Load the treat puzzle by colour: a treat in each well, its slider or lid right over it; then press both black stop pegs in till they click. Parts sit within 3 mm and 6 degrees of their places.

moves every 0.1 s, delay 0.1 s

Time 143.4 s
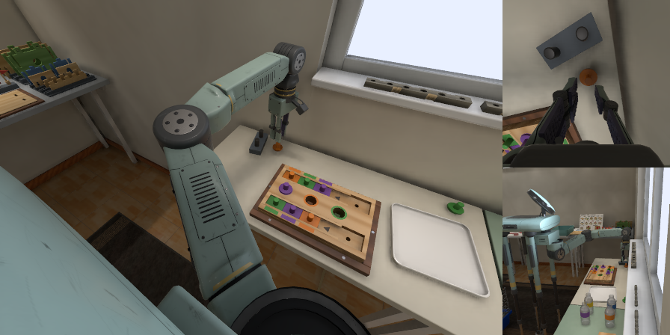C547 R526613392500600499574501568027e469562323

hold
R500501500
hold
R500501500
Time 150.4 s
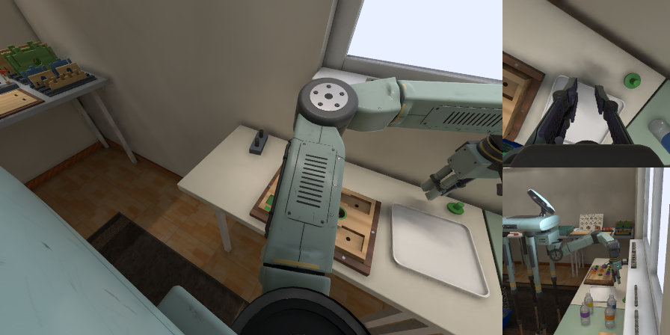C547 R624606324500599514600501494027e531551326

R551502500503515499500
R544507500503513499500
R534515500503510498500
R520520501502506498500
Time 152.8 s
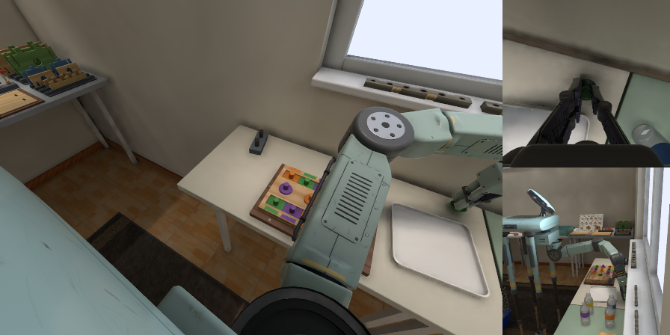C547 R648618323506598518595500470014e554561318

R471468498
R457478497
R449490496
R447497495
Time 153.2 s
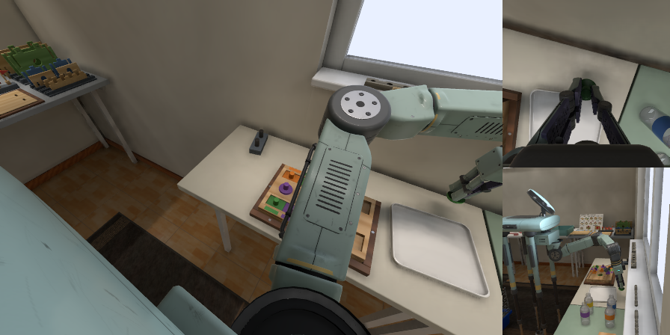C547 R634606322507598519595499470014e543553322

R445501496
R445501496
R445501495
R446500495
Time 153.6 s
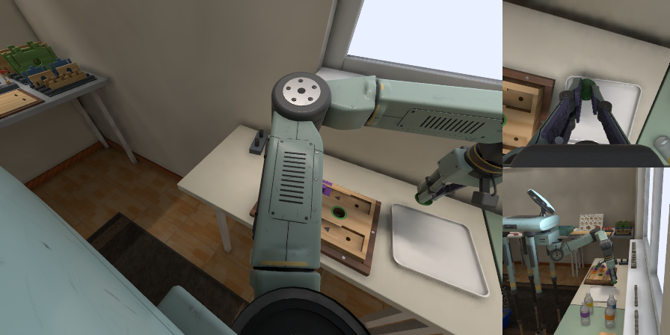C547 R611606321507598519595499470014e521549327

R445501496
R446501496
R446501495
R446500495
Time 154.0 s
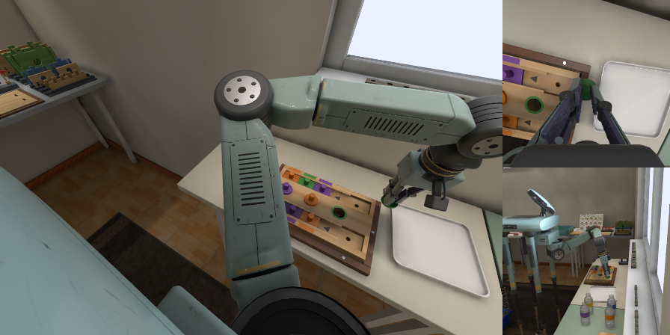C547 R587606319507598519595499470014e497549327

R445501495
R447502496
R458506497
R471511498
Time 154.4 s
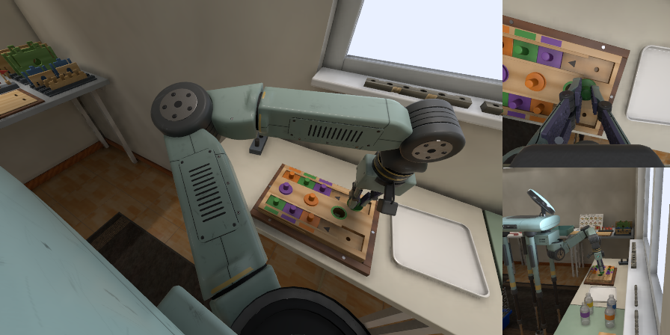C547 R564607318507598519595499470014e474551322

R485513499
R496512500
R500507500
hold
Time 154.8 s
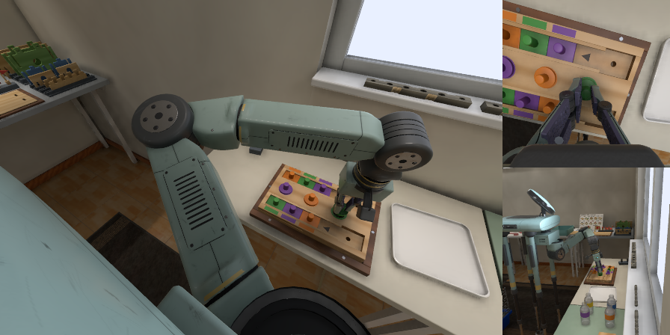C547 R559612317506598518595500470014e466554319

hold
R500503500
R501506500
R501508500
R500507500
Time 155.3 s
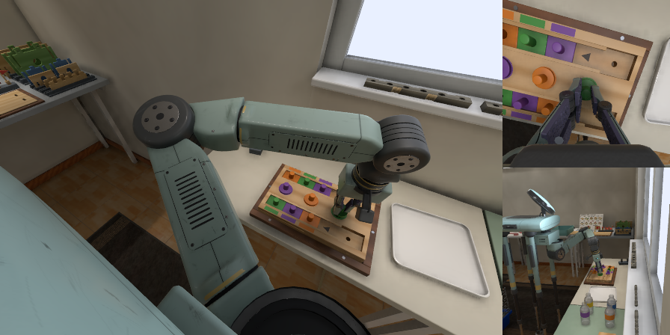C547 R559613317506598519595500470014e466555320

hold
hold
hold
R501500502
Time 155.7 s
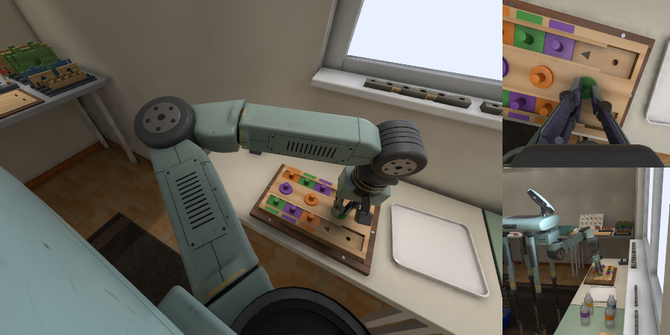C547 R559614317506598518595500470013e466556320

R501496502
R500493502
R500492501
hold
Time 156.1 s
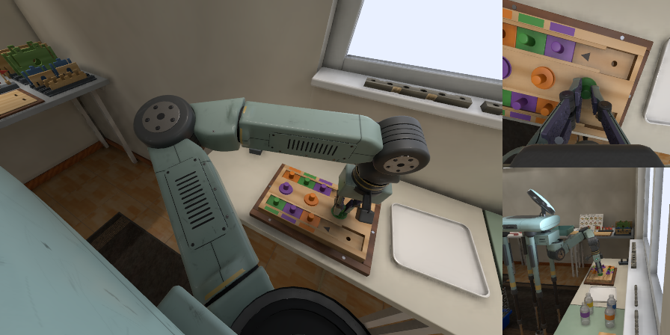C547 R559613317506598518595500470013e466555319

R500499500
hold
hold
R500503500
R501507500
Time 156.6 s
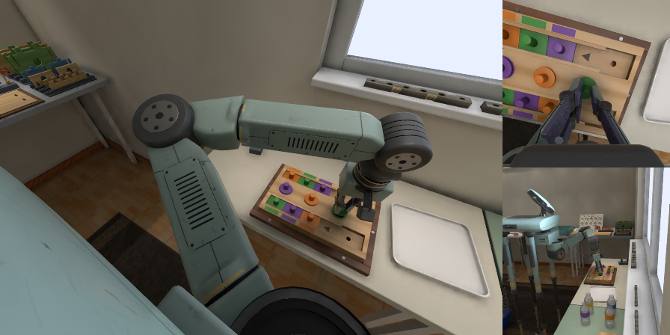C547 R559611317506598518595500470013e466554319

R501508500
R500507500
R500505501
hold
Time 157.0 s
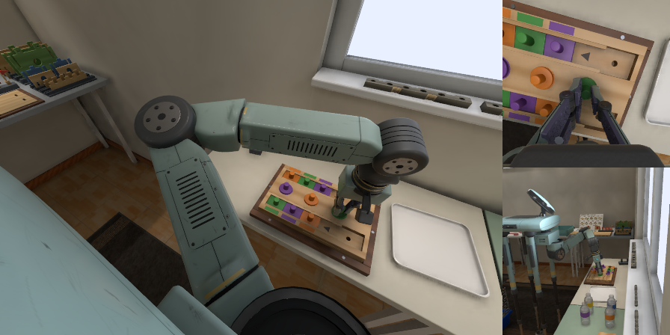C547 R559614317506598519595500470013e466555320

hold
R500500502
R500497502
R500494501
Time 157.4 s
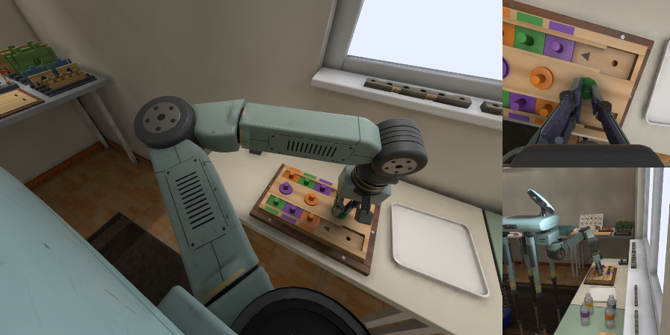C547 R559614317506598518595500470013e466555320

R500492500
R500495500
hold
hold
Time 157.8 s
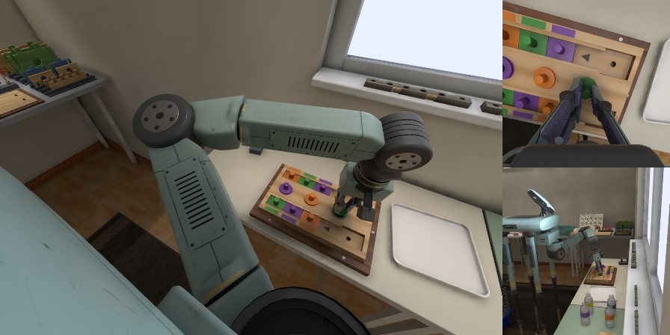C547 R559611318506598518595500470013e466554319

R500503500
R500507500
R500508500
R500507499
hold
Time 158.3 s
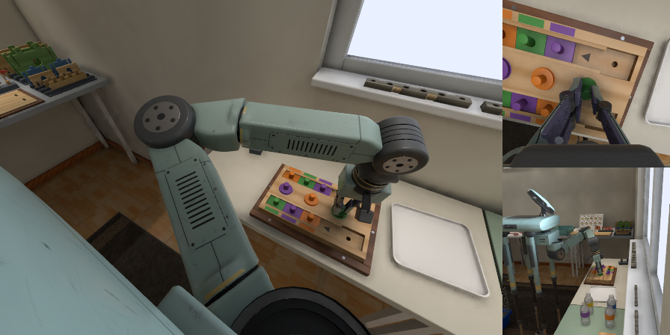C547 R559613318506598519595500470013e466555320

hold
hold
R500500501
R500496501
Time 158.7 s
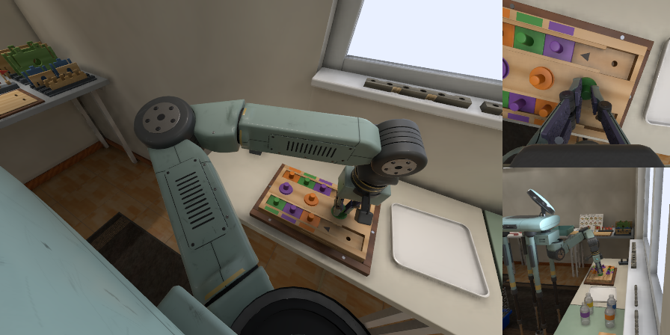C547 R559614317506598519595499470013e466556320

R500493501
R500492500
R500495500
hold
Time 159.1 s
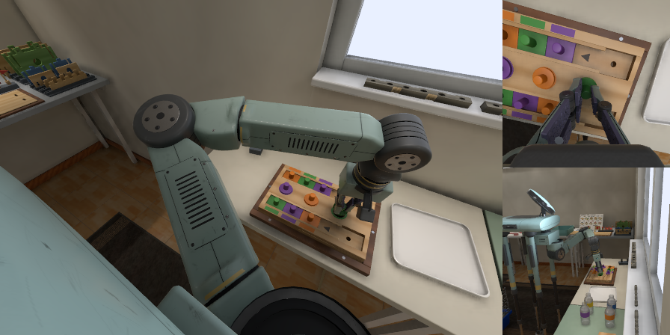C547 R559612318506598518595500470013e466555319

hold
R500504500
R500508500
R500508500
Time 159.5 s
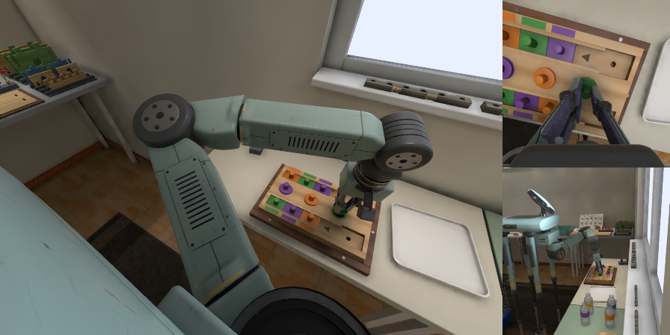C547 R559612318506598519595500470013e466555319

R500506500
R500504500
hold
hold
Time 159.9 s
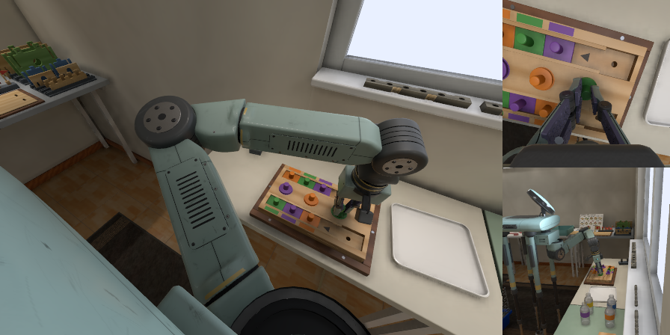C547 R559614318506598519595500470013e466555320

R499500500
R499496500
R499493501
R500493500
R500496500
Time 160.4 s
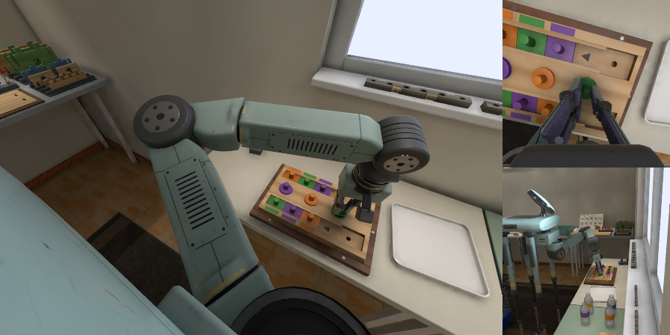C547 R559612318506598519595500470013e466555319

hold
hold
hold
R501500500495500502500
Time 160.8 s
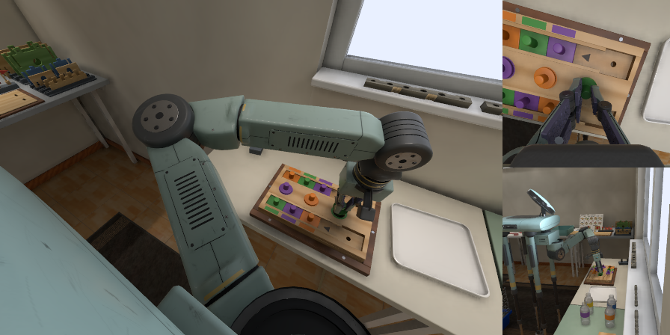C547 R559611318506598518595500470013e466554319

R501501501489499503500
R501502502485499504500
R500502502484499504500
R500502501487499503500
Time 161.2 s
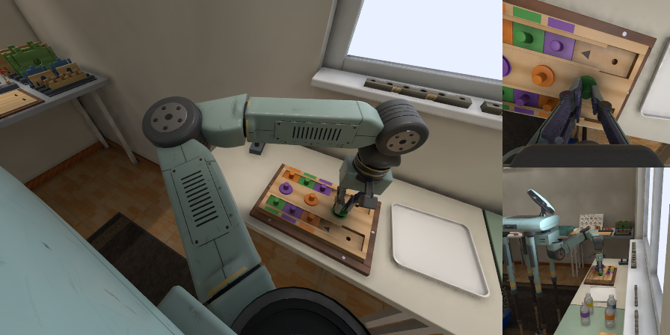C547 R559612318501600502596500471013e468557321

R501502500492499502500
R500501500496500501500
R500500500
hold
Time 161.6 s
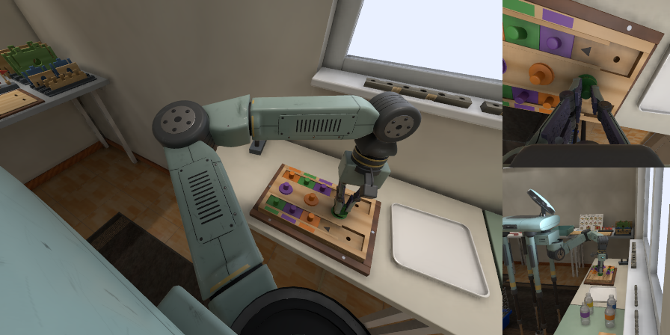C547 R559612318498600491596499472013e470559323

hold
R500502500
R500504500
R500505500
R500504500
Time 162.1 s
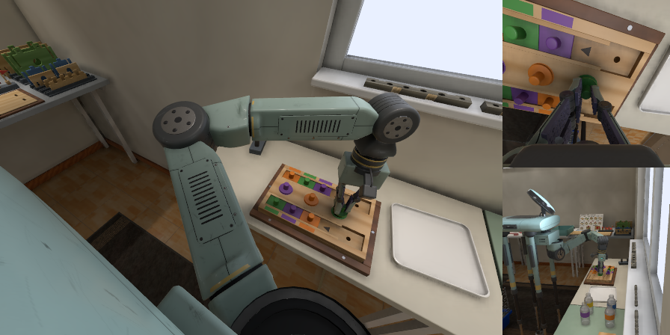C547 R559613318498600491596499472013e470560323

R500504500500500501500
R500504500
hold
R500501501
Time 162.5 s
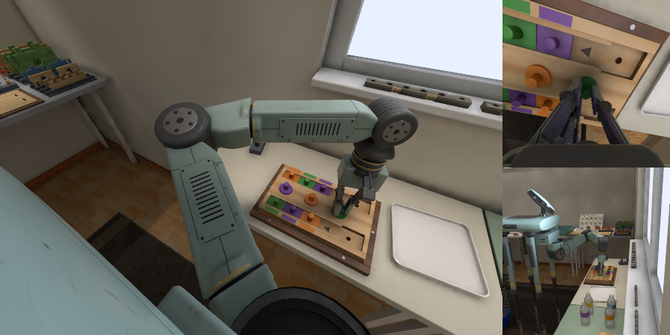C547 R559615318497600491596500472013e471560324

hold
hold
R500501500500500500510
R500501500500500500509
hold
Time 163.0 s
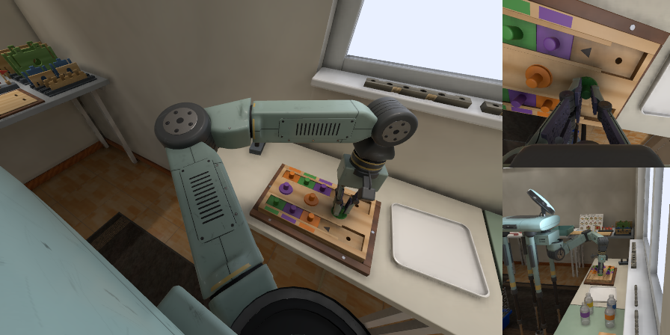C547 R559615318497600491596500472016e471560324

hold
hold
hold
R500490500500500500507
R499479501
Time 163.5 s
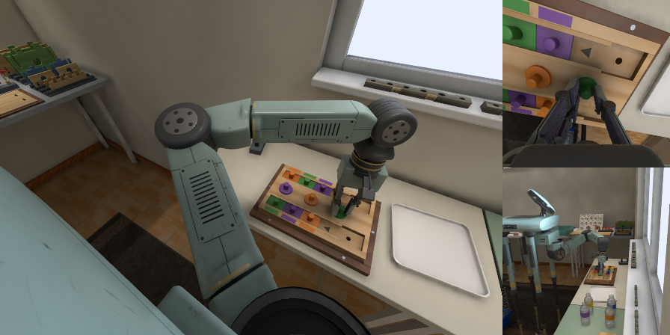C547 R559615318497600491596500472022e471561324

R495474506500499500500
R490474514500498500500
R482483525501493500500
R475494533501488500500
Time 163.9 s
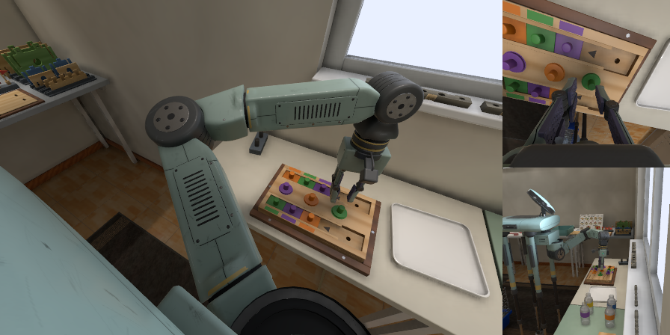C547 R556604323498600491597500474029e469557322

R471500539501487500500
R470501541502487500500e479500487
R469501542502487500500
R469500541502487500500
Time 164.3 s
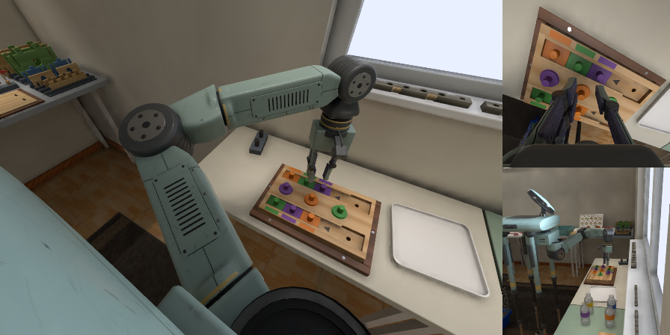C547 R544604340500600493600500494029e460557317

R468500542502487501500
R469500542502487501500
R469500543503487501500
R469500542503487501500
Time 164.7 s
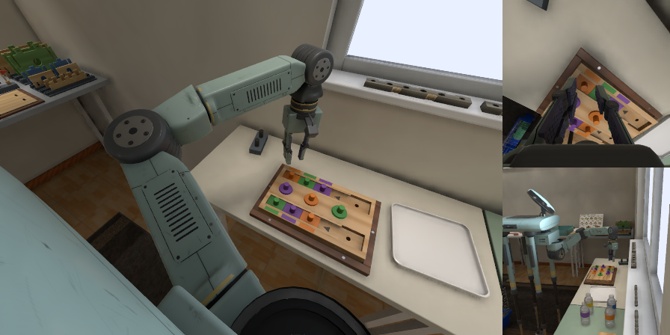C547 R531603359501600495599500514029e456558314

R469500542502487501500
R469500542502487501500
R470501542502487501500
R470501541503487501500
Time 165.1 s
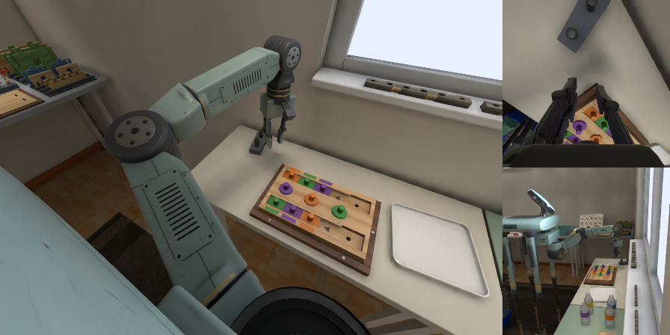C547 R517603377501600497594500533030e455559314

R473506537503488501500
R480511529502491501500
R488517518501495501500
R495519508501498500500
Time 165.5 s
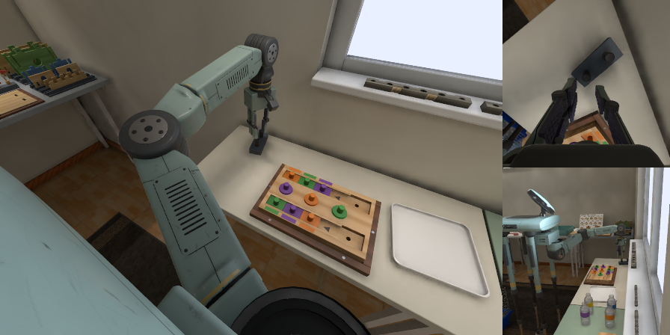C547 R507607392500600499588500547029e459560317

R500513503
hold
hold
hold
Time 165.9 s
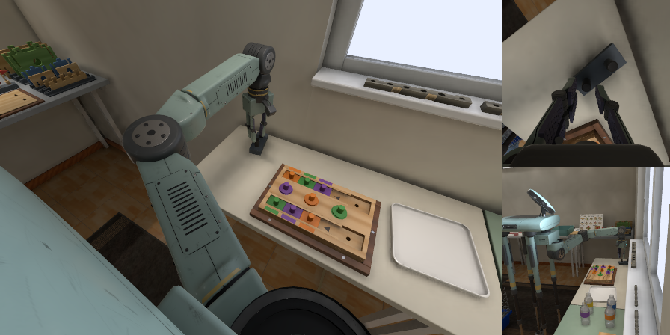C547 R506611393500600500588500548029e458563317

R500511500
R500520500
R500517500
R500507500500500500478
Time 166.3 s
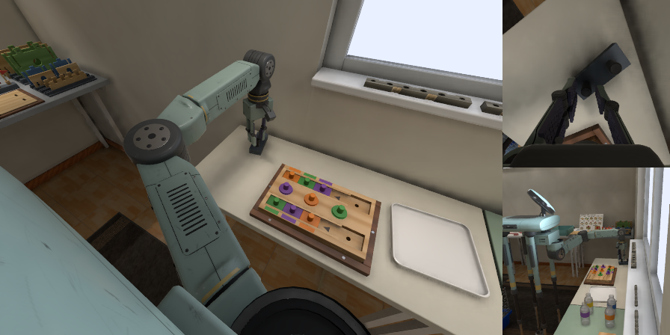C547 R506617393500600500588500548029e458565317

R500502500
hold
R501501500
hold
